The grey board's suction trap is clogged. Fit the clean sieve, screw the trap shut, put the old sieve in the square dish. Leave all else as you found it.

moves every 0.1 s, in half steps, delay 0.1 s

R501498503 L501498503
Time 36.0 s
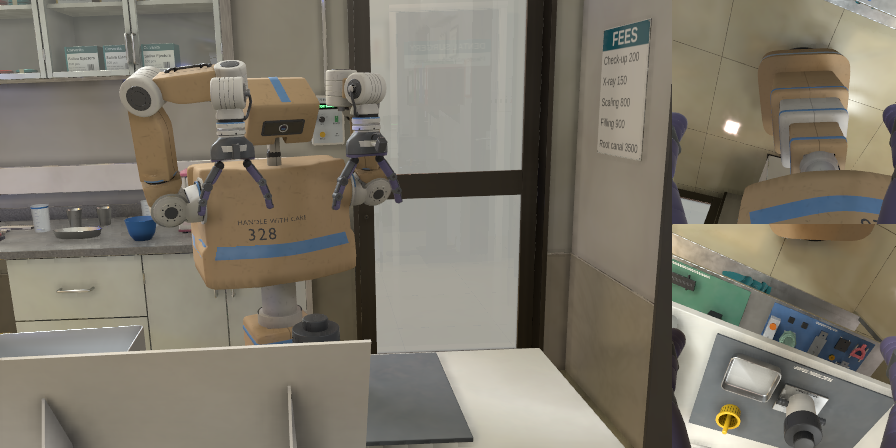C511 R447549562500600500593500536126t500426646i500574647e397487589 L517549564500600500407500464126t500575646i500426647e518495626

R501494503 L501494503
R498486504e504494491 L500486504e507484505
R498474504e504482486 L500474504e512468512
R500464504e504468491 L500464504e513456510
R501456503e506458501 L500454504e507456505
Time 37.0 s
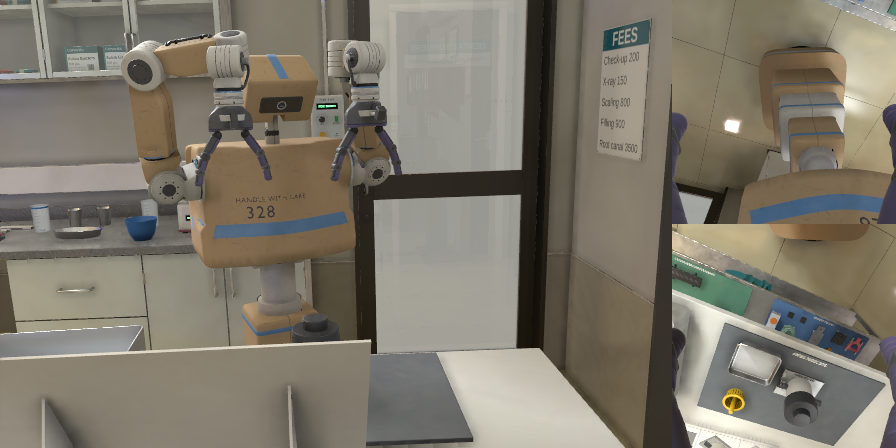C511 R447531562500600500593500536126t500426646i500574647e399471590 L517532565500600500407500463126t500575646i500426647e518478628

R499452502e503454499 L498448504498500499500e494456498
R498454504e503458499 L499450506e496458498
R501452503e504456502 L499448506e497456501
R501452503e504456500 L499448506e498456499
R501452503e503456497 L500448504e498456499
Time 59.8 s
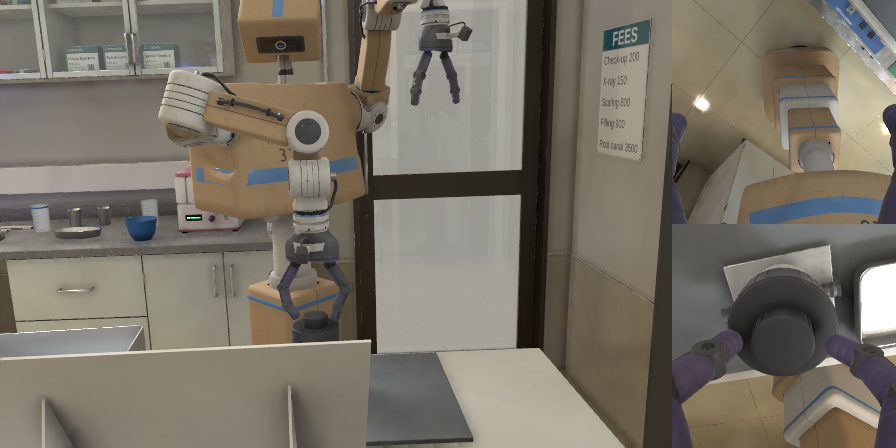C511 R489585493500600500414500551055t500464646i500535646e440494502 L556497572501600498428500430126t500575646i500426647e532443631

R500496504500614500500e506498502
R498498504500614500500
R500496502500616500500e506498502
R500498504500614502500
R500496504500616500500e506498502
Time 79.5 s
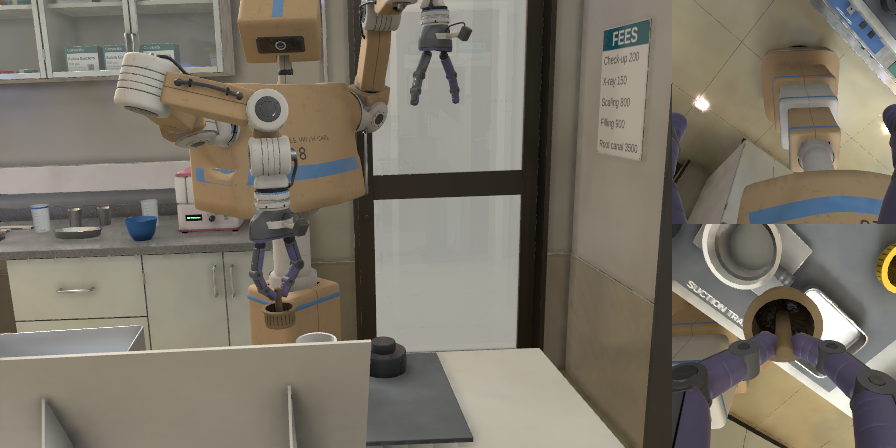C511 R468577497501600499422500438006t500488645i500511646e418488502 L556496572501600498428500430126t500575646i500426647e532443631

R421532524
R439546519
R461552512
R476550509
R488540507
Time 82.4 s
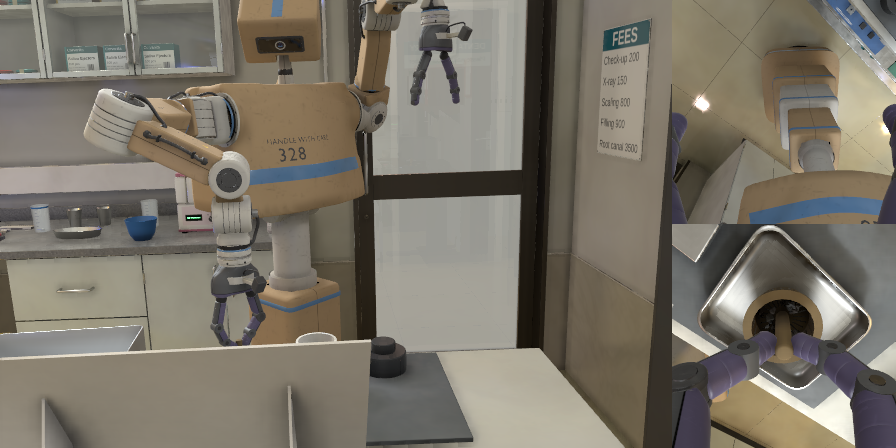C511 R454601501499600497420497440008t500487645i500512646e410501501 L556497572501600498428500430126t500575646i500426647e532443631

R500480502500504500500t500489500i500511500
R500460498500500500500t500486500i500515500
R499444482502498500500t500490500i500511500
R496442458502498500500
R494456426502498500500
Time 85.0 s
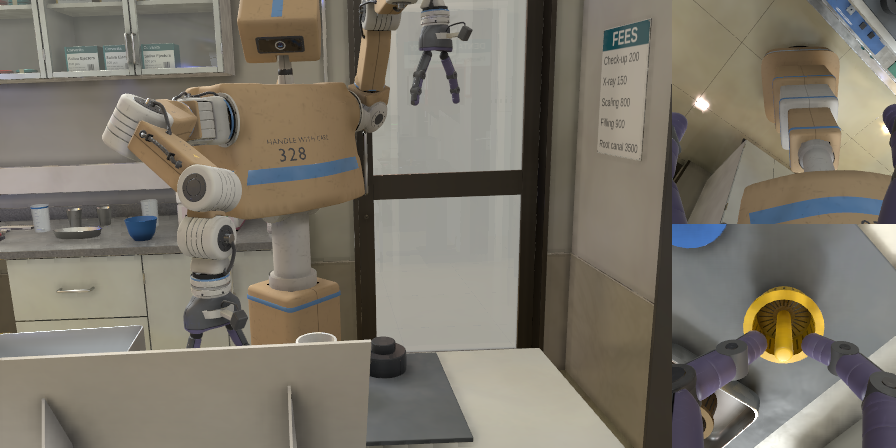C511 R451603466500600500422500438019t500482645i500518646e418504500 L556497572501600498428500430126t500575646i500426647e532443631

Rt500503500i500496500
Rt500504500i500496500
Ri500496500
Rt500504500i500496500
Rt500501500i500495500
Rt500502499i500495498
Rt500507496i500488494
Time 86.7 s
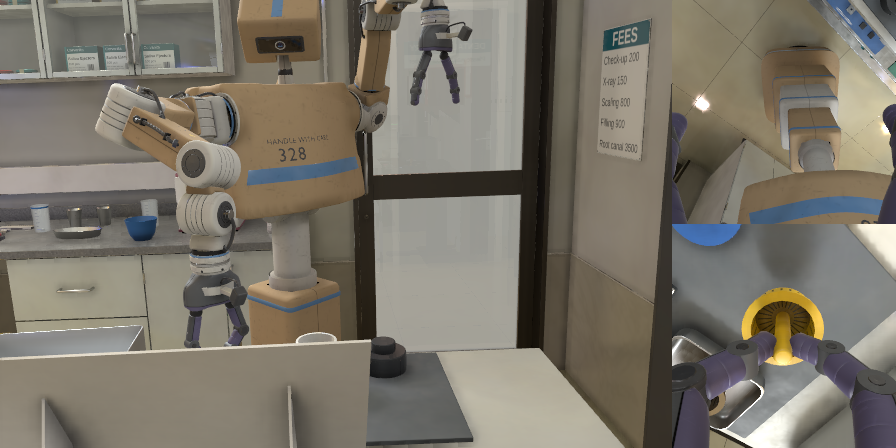C511 R452590467500600500422500438006t500488645i500511646e415496501 L556496572501600498428500430126t500575646i500426647e532443631

R565436547
R579456558
R585478562
R585490562
R579498558e564488505
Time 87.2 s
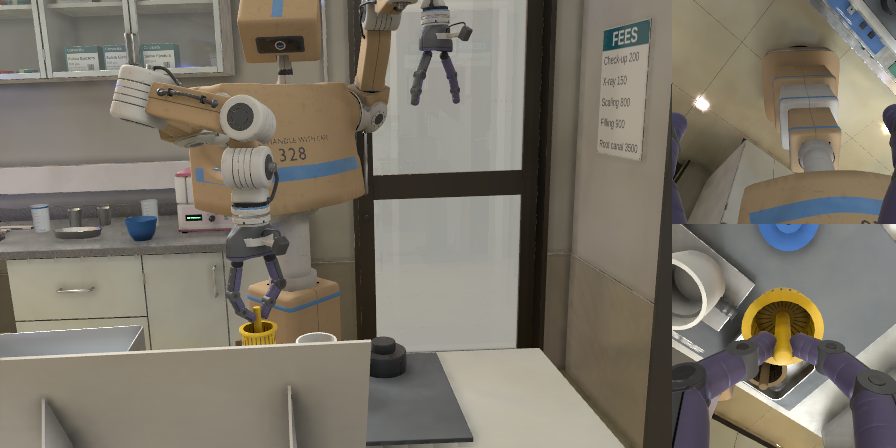C511 R471578480499600500422499438006t500488645i500510646e426491501 L556497572501600498428500430126t500575646i500426647e532443631

R569500552e561482509
R560500545
R548502538
R538504528
R527506523
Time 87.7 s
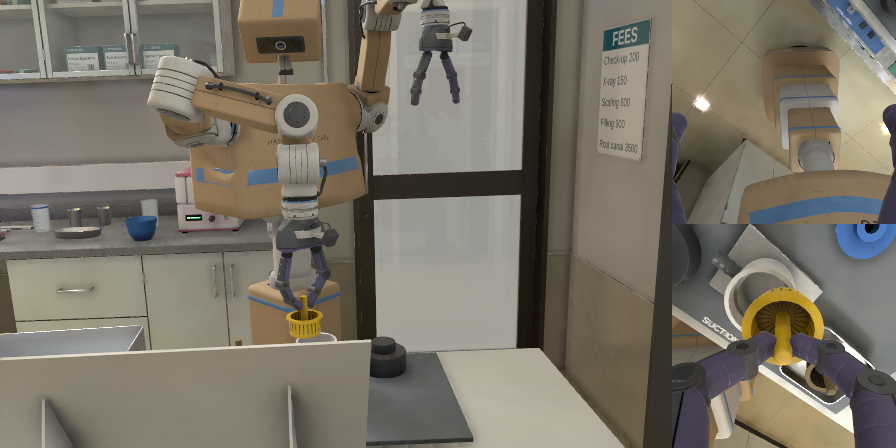C511 R487579491499600500422499438006t500488645i500510646e439490503 L556497572501600498428500430126t500575646i500426647e532443631

R513502513500500498500
hold
hold
hold
R500498504
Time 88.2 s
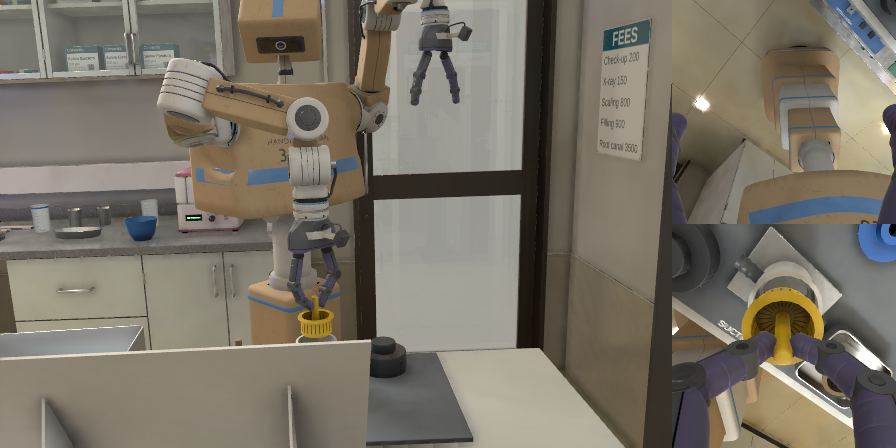C511 R489580493500600500422500438006t500488645i500510646e440490503 L556497572501600498428500430126t500575646i500426647e532443631

R500500502
R500506500500500502500
R500514500
R500522500498500502500
R498528502
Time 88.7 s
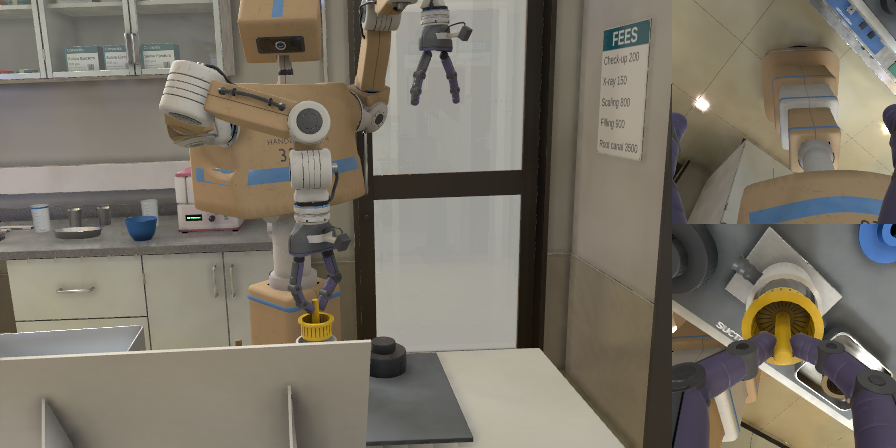C511 R489584492499600500422499438006t500488645i500510646e442492503 L556497572501600498428500430126t500575646i500426647e532443631

R498532504
R500530504
R500530504
R500522502
hold
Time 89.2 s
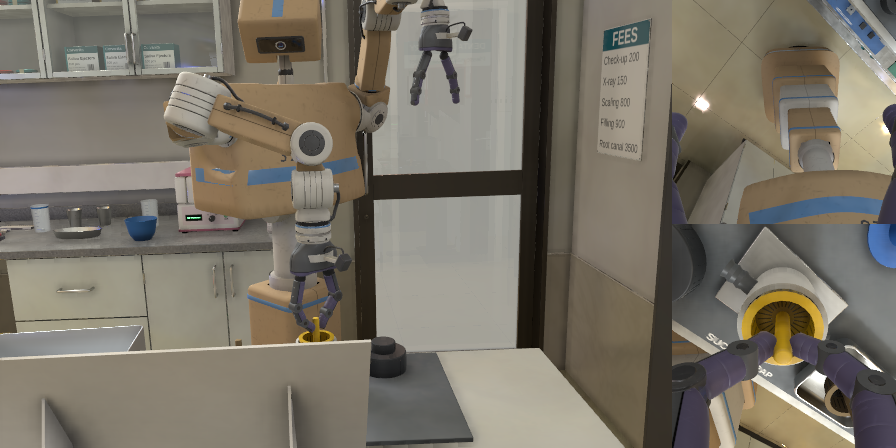C511 R489592492499600500422499438006t500488645i500510646e443497503 L556497572501600498428500430126t500575646i500426647e532443631

hold
hold
R500506504
R500516504
R500518504
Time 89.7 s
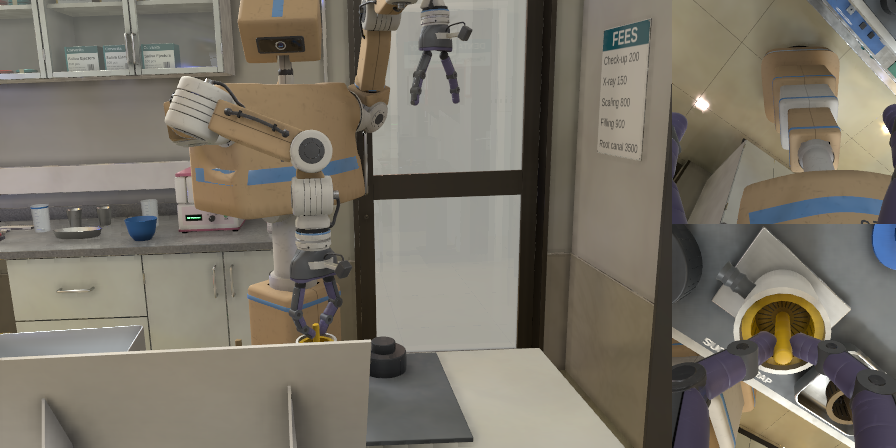C511 R489595492499600500422499438006t500488645i500510646e443498503 L556497572501600498428500430126t500575646i500426647e532443631

R498514502
hold
hold
hold
R500498504500502500500t500506498i500491497
R500498504500506500500t500499500i500499500
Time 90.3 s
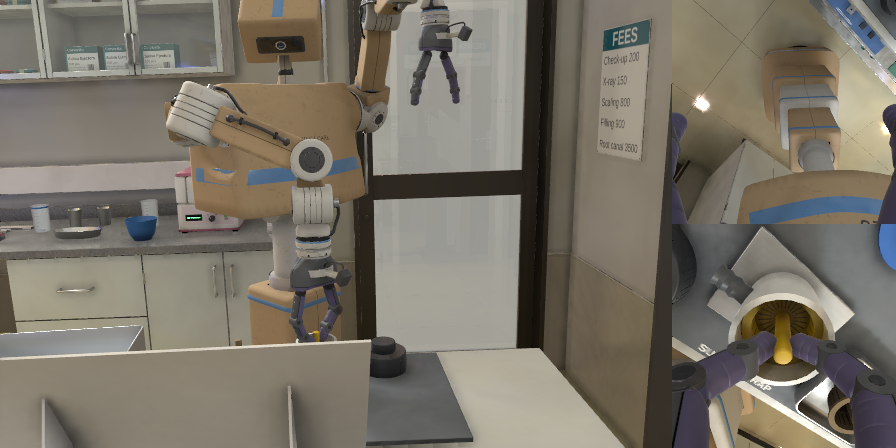C511 R489596492499600500421499438007t500487645i500511646e444500503 L556497572501600498428500430126t500575646i500426647e532443631

R500496504500508500500t500498500i500502500
R500494504500508500500t500496500i500504500
R500480504t500490500i500512500
R498464500500502500500t500480500i500522500
R493450484500502500500t500483501
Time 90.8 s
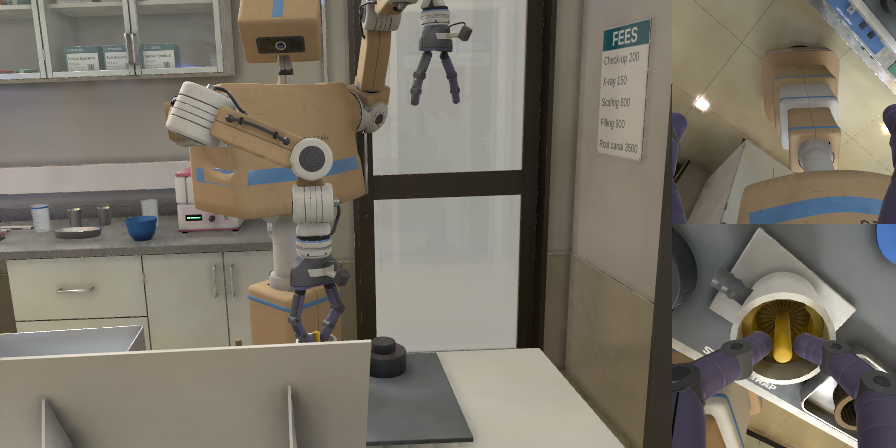C511 R489593492499600500418499442031t500475645i500522646e443498503 L556497572501600498428500430126t500575646i500426647e532443631

R486448465500504500500i500512500
R477460437
R469478415500502500500
R467498406500502500500
R467514410
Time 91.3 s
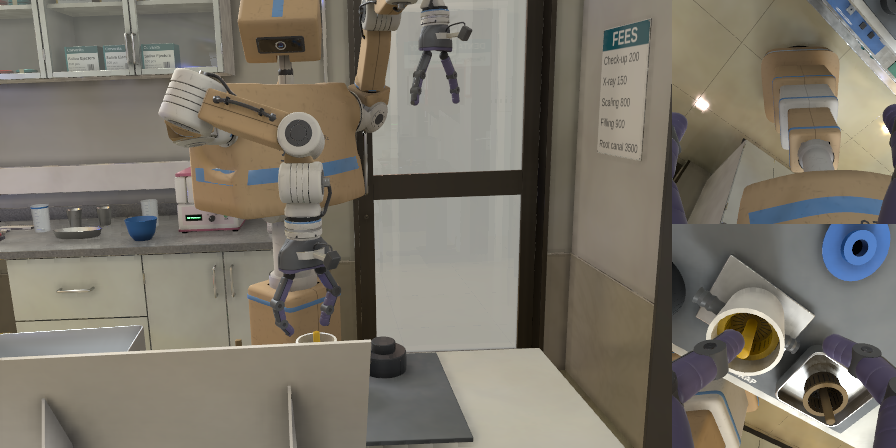C511 R484586477499600501417500444052t500465646i500534646e442495503 L556497572501600498428500430126t500575646i500426647e532443631

R474532427498502500500
R481546447
R488554469496502500500
R491552484
R496542496498502498500
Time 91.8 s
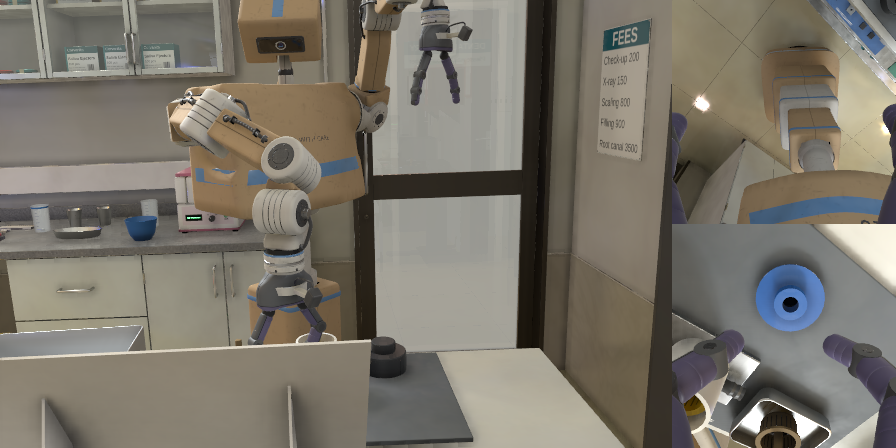C511 R479596461499600501416500446052t500465646i500534646e451507505 L556497572501600498428500430126t500575646i500426647e532443632

R498530502498502498500
R498516504
R498504506498502500500
hold
R498496506
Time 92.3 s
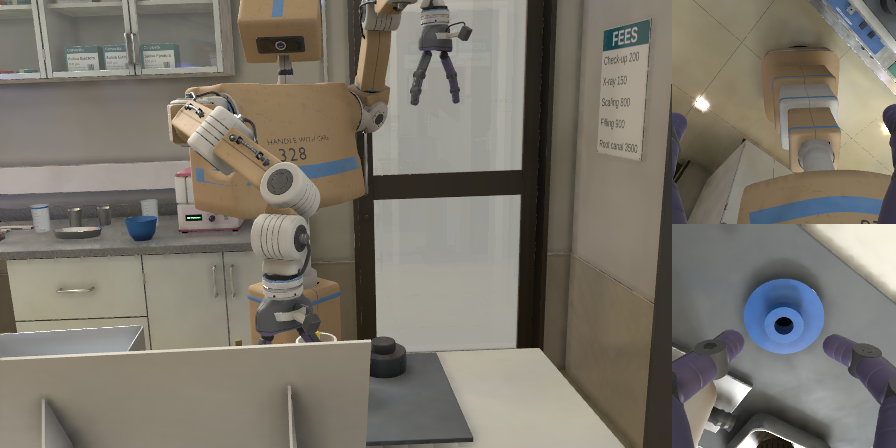C511 R479603460500600500415500447052t500465646i500534646e452511506 L556496572501600498428500430126t500575646i500426647e532443631

hold
R498498506t500505500i500495500
R498508506
R496518506t500505500
R496528506t500505500i500496500
R498530506t500505500i500496500
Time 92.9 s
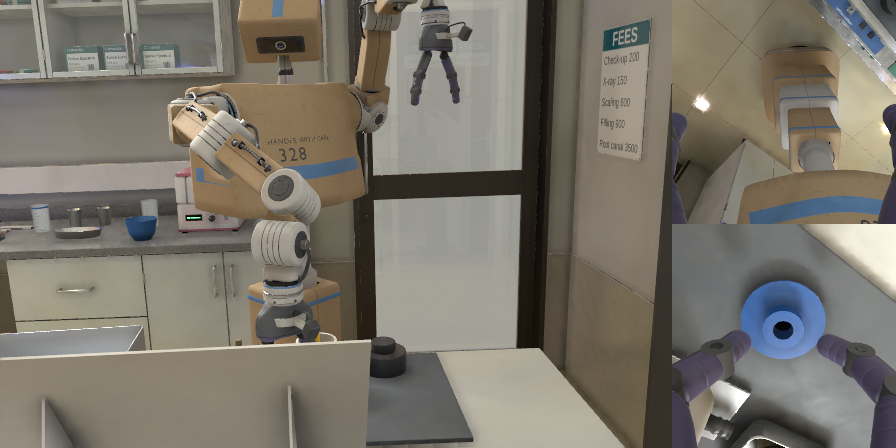C511 R479606460500600500415500447041t500471646i500529646e453514507 L556497572501600498428500430126t500575646i500426647e532443631

R498526506t500505500i500496500
R498516506t500505500i500496500
R498506506t500505500i500496500
Rt500505500i500496500
Rt500505500i500496500
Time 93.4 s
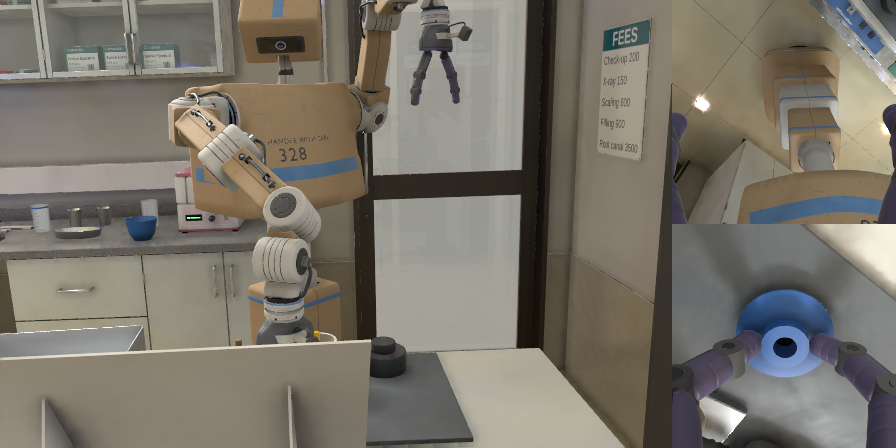C511 R479611460500600500415500447027t500480647i500523647e455519508 L556496572501600498428500430126t500575646i500426647e532443631

Rt500501500i500499501
Rt500505498i500493498
Rt500510496i500486495
Rt500514495i500480493
Rt500513495i500481493
Rt500513495i500481493
hold
